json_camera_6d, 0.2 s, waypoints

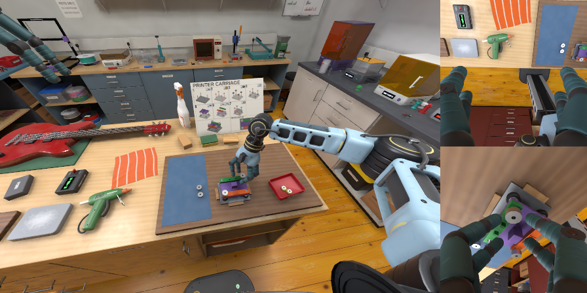R 81 114 576, -21 81 54, 68 52 -52, 28, tips 18 -22 131, 19 22 131, -19 22 131, -19 -22 131. L -372 -132 267, 0 71 71, 98 -12 12, 112, tips 19 66 131, 19 -66 131, -19 -66 131, -19 66 131. Base. Head -10 45. Camera 1448, 0 -70 -71
{"right": {"position": [0.081, 0.114, 0.576], "rotation": [0.704, -0.261, 0.660, 0.679, 0.521, -0.518], "gripper": 0.028, "thumb": [0.018, -0.022, 0.131], "index": [0.019, 0.022, 0.131], "middle": [-0.019, 0.022, 0.131], "ring": [-0.019, -0.022, 0.131]}, "left": {"position": [-0.372, -0.132, 0.267], "rotation": [-0.174, -0.698, 0.694, 0.985, -0.123, 0.122], "gripper": 0.112, "thumb": [0.019, 0.066, 0.131], "index": [0.019, -0.066, 0.131], "middle": [-0.019, -0.066, 0.131], "ring": [-0.019, 0.066, 0.131]}, "base": [0.000, 0.000, 0.000], "head": [-0.174, 0.787]}

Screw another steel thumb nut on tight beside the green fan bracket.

{"right": {"position": [0.095, 0.117, 0.572], "rotation": [-0.242, -0.450, 0.860, 0.967, -0.180, 0.178], "gripper": 0.028, "thumb": [0.018, -0.022, 0.131], "index": [0.019, 0.022, 0.131], "middle": [-0.019, 0.023, 0.131], "ring": [-0.019, -0.022, 0.131]}, "left": {"position": [-0.372, -0.132, 0.267], "rotation": [-0.174, -0.699, 0.694, 0.985, -0.124, 0.122], "gripper": 0.112, "thumb": [0.019, 0.066, 0.131], "index": [0.019, -0.066, 0.131], "middle": [-0.019, -0.066, 0.131], "ring": [-0.019, 0.066, 0.131]}, "base": [0.000, 0.000, 0.001], "head": [-0.174, 0.780]}
